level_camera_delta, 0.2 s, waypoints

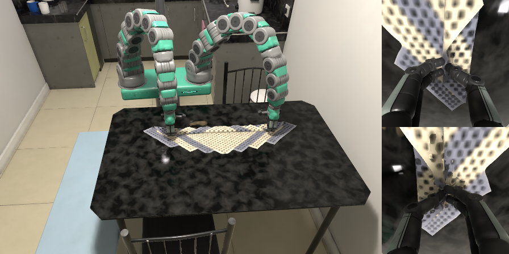R -123 1044 1158, 0 100 0, 6 0 -100, 0, tips 0 -9 145, 12 4 146, -12 7 147. L 427 1044 1191, 0 100 1, -6 -1 100, 0, tips 0 7 146, 12 -9 147, -12 -9 146. Camera 1818, -1 65 76, 100 1 0

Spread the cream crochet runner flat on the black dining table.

R501495500500499500500t500515493i500490495m500487494 L500495502t500484492i500513494m500512495
